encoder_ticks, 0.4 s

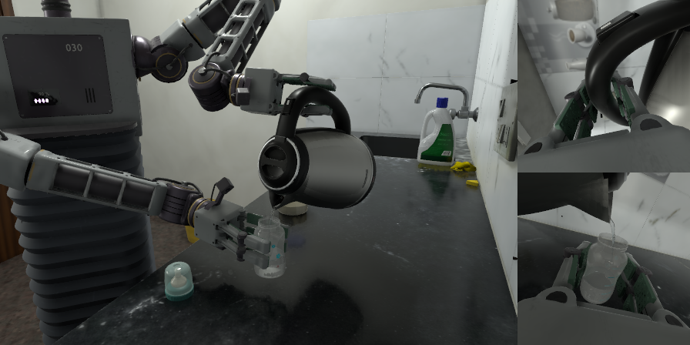R joints 67 -15 -111 66 -24 -51 -67, 570 373 82, 79 60 -13, 60 -80 -1, 52. L joints -19 130 -1 138 21 -94 -122, 515 495 326, 65 75 -8, 13 -21 -97, 32. Torso joints 359. Camera 1088 192 377, -91 29 -29, 31 95 -3
2809,1875,781,2794,1770,1466,1286,52,1827,3528,2037,3620,2288,978,656,32,359

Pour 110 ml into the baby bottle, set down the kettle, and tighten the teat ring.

2809,1875,781,2795,1770,1465,1286,42,1829,3530,2037,3621,2289,976,652,22,360
